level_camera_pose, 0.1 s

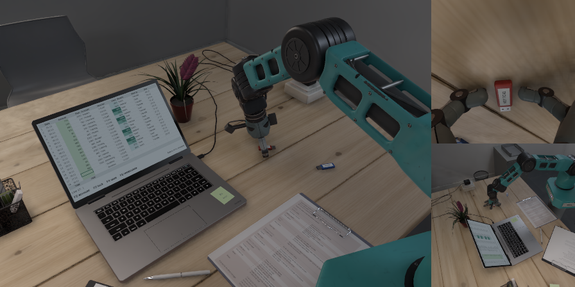R 149 674 816, 26 96 5, -9 -3 100, 29, tips 0 -23 108, 19 86 109, 0 21 109, -19 86 108. Camera 676, 1 63 78, 100 -1 0
R537669454526596505491497600029t500500500i500500500m500500500r500500500

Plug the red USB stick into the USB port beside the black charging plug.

R537668454526596505491498600028t500501500i500501499
